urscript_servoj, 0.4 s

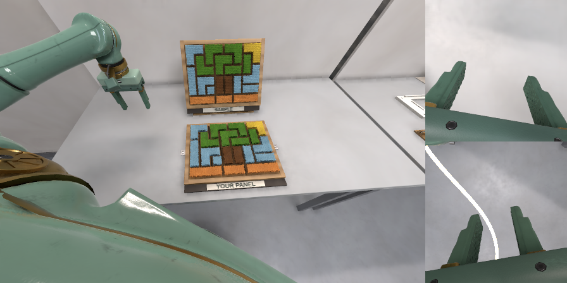R joints 110 117 -94 136 -131 120 -96, 247 -469 143, 1 0 -100, 96 -29 1, 36. L joints 40 83 -23 112 130 -123 -83, 396 456 143, -1 0 -100, -49 87 0, 72. Torso joints 286. Base. Head 26 54. Camera 152 32 483, 52 25 -81, 43 -90 0
servoj([1.9284, 2.0416, -1.6424, 2.3676, -2.2813, 2.0985, -1.6681]) # right
rq_move(172) # right
servoj([0.6930, 1.4513, -0.4054, 1.9551, 2.2723, -2.1496, -1.4433]) # left
rq_move(89) # left
set_torso([0.286])
set_base([0.000, 0.000, 0.0000])
set_head([0.4491, 0.9497])

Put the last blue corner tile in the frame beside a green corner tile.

halt
